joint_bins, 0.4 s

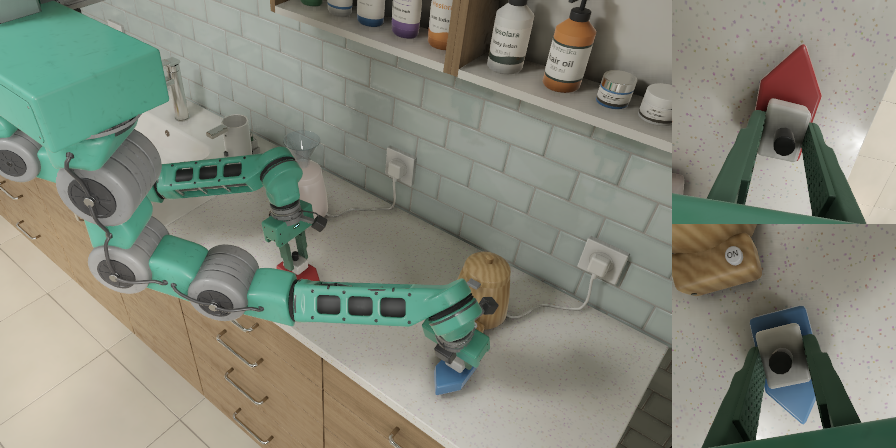R joints 60 -3 64 37 52 -106 154, 356 -694 899, 37 0 -93, 0 -100 0, 35. L joints -55 17 42 42 148 114 -72, 336 -276 900, 0 -16 -99, -100 0 0, 35. Torso joints 410. Base. Camera -318 -957 1830, 57 49 -65, 65 -76 0

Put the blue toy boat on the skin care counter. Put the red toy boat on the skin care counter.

128 129 124 127 126 133 124 72 128 128 125 128 130 124 130 72 128 128 128 128
